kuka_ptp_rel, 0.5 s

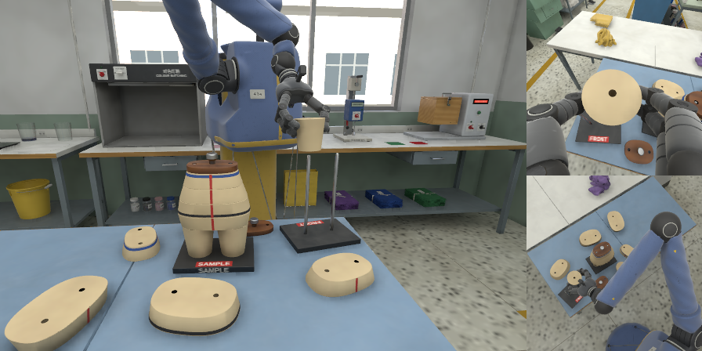R joints 131 25 -122 136 -73 -30 -69, 725 -112 337, 76 -5 -65, -7 -100 1, 67, tips 0 -50 176, 15 40 178, -15 38 178. Torso joints 680. Base. Camera 1450 -513 445, -90 34 -29, 35 94 0

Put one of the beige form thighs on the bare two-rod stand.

PTP_REL {A1 -0.82, A2 0.06, A3 0.54, A4 -1.89, A5 0.64, A6 3.66, A7 -2.94}
GRIP(52.0)
